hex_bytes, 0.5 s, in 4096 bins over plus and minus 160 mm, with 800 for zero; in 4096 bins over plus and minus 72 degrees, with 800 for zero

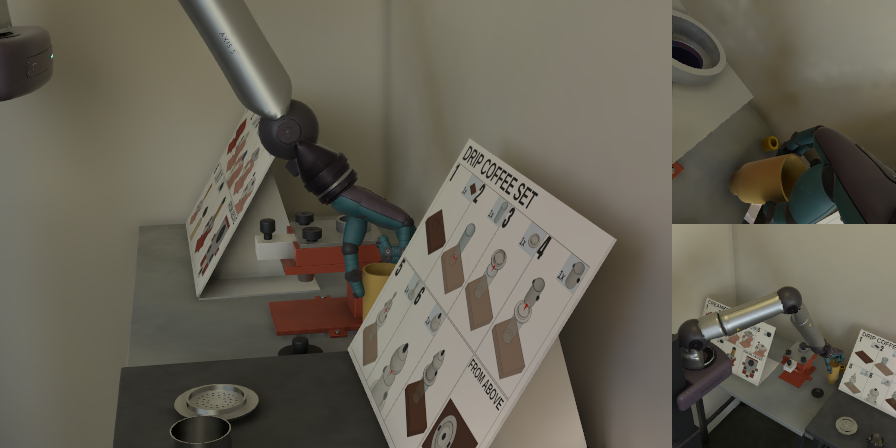R 58 446 1266, 7 96 -27, 97 0 24, 52, tips 15 12 124, 24 79 126, 7 80 125, -10 40 66, -22 39 59. Base. Camera 509, 0 28 96, 100 1 0

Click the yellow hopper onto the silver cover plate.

7887F95DD7FB7F77FAA4782998F7627EC71C7C77FE72B7B68017FE7CD80D8027CE800800800
